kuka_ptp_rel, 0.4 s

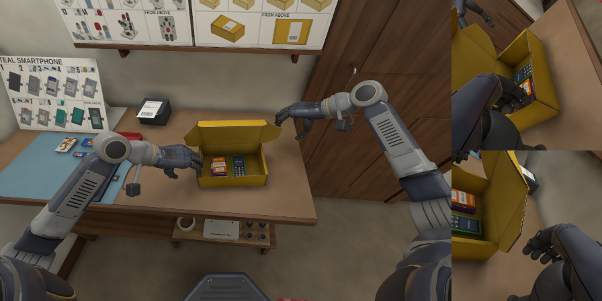R joints 52 66 -63 75 94 -74 -48, 569 -217 138, 10 18 -98, 48 85 21, 60, tips 15 9 124, 21 84 126, 4 85 125, -13 85 121, -27 87 109. L joints 64 49 -77 108 77 -72 -47, 438 126 79, 20 -9 -98, -22 97 -14, 60, tips 15 -9 124, 21 -84 126, 4 -85 125, -12 -85 122, -28 -87 110. Torso joints 549. Base. Head 0 50. Camera 107 -1 586, 64 0 -77, 0 -100 0

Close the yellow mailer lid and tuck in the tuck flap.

R: PTP_REL {A1 7.00, A2 -4.16, A3 -3.49, A4 11.81, A5 -3.51, A6 2.02, A7 6.11}
R: GRIP(59.7)
L: PTP_REL {A1 0.06, A2 -0.07, A3 -0.07, A4 -0.04, A5 -0.04, A6 0.04, A7 -0.09}
L: GRIP(57.7)
